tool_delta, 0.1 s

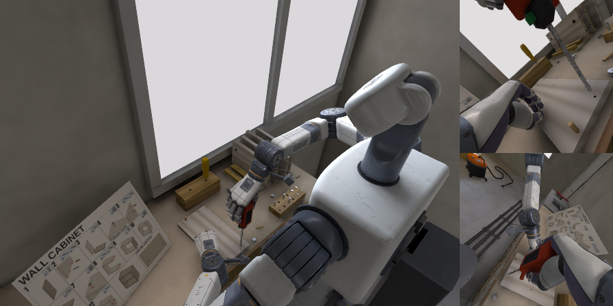R 76 817 667, -1 100 -1, -73 -1 -68, 36, tips 16 23 124, 21 74 125, 4 74 125, -12 69 121, -28 71 109. L -39 998 669, -10 90 42, 21 43 -88, 2, tips 16 -39 123, 24 -56 125, 6 -56 125, -10 -41 66, -21 -39 59. Base. Camera 1031, 2 64 77, 100 -4 0

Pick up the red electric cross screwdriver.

R500504508499500500485t502534487i500483496m500488496r500500500l500500500 L500505507499500500519t499520503m500500500r500500499l500500500 B500500500
